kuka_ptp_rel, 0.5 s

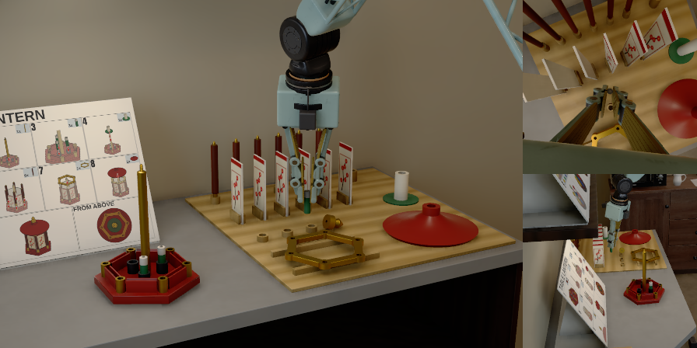R joints -5 38 95 -11 37 44, 902 34 81, 18 -10 -98, -51 -86 -1, 12. Torso joints 13. Camera -580 852 675, 86 -41 -31, -44 -90 0

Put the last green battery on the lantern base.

PTP_REL {A1 -9.05, A2 1.56, A3 -6.25, A4 -4.06, A5 10.51, A6 34.25}
GRIP(0.0)
